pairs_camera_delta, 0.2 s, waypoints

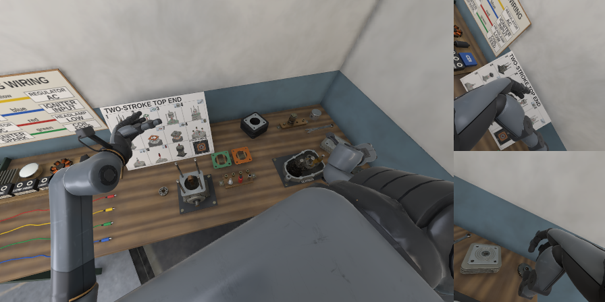R 507 19 693, 26 26 93, 94 -31 -17, 23, tips 17 19 108, 26 74 109, 6 44 75, -13 40 66. L -240 -95 521, 63 -58 51, 74 24 -63, 96, tips 17 13 122, 29 -106 123, 6 -107 125, -18 -107 121. Base. Camera 738, 0 -55 -83

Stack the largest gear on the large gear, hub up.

R: position x=+26 y=+11 z=+4 rotation rx=+3.3 ry=+3.1 rz=+5.2 grip=-4 thumb thumb_x=+0 thumb_y=+4 thumb_z=-1 index index_x=-1 index_y=-5 index_z=-1 middle middle_x=+0 middle_y=+0 middle_z=-1 ring ring_x=+0 ring_y=+0 ring_z=-1 | L: position x=+0 y=+0 z=+0 | base forward=+0 left=+0 turn_left=+0.0
